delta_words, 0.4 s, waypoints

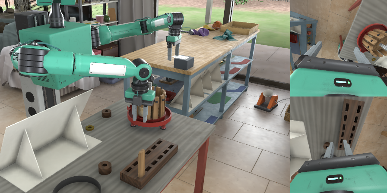R -12 558 1026, 0 100 0, 96 0 -28, 32. L 171 464 1614, 0 100 -1, -44 -1 -90, 110. Base. Camera 768, 1 41 91, 100 -2 0

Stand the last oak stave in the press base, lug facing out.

R right 10 down 24 near 145 tipnear 1 cw 17 L right 0 B500500500
